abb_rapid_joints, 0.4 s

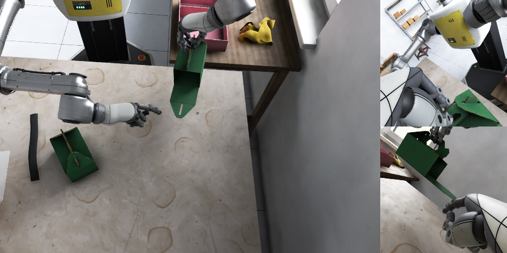R joints 71 36 -58 93 105 -38 -29, 663 107 69, 4 47 -88, 8 88 47, 0, tips 27 85 101, 31 119 131, 5 44 71, -11 41 64. L joints 82 79 -47 100 144 -101 -63, 509 300 251, -1 -1 -100, 49 87 -1, 0, tips 17 -42 134, 26 -56 136, 6 -55 134, -12 -54 132. Torso joints 449. Base. Camera 1163 76 944, -45 19 -87, 23 97 9
T_ROB_R: MoveAbsJ [71.3,35.8,-58.3,92.9,105.0,-38.3,-28.6], vmax, fine, tool0;
T_ROB_R: g_MoveTo 0.0;
T_ROB_R: Set_thumb [27.3,85.4,101.4];
T_ROB_R: Set_index [30.8,118.5,130.7];
T_ROB_R: Set_middle [5.4,43.5,70.8];
T_ROB_R: Set_ring [-10.5,40.8,63.6];
T_ROB_L: MoveAbsJ [82.3,79.3,-47.4,99.7,144.3,-100.5,-63.5], vmax, fine, tool0;
T_ROB_L: g_MoveTo 0.0;
T_ROB_L: Set_thumb [17.1,-41.9,134.2];
T_ROB_L: Set_index [25.7,-56.3,136.0];
T_ROB_L: Set_middle [5.9,-55.3,134.1];
T_ROB_L: Set_ring [-11.9,-53.5,131.6];
Set_torso [449.0];
Set_base [0.0,0.0,0.0];

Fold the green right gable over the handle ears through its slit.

T_ROB_R: MoveAbsJ [74.4,30.4,-62.4,88.9,97.8,-33.0,-20.7], vmax, fine, tool0;
T_ROB_R: Set_thumb [26.9,85.5,102.4];
T_ROB_R: Set_middle [5.7,43.2,70.1];
T_ROB_R: Set_ring [-10.5,40.8,63.5];
T_ROB_L: MoveAbsJ [80.7,80.7,-48.3,98.1,146.5,-99.5,-67.5], vmax, fine, tool0;
T_ROB_L: Set_thumb [18.1,-63.1,126.2];
T_ROB_L: Set_index [22.4,-43.2,130.0];
T_ROB_L: Set_middle [6.4,-51.9,132.8];
T_ROB_L: Set_ring [-11.6,-49.6,129.7];
Set_base [0.1,0.0,0.0];
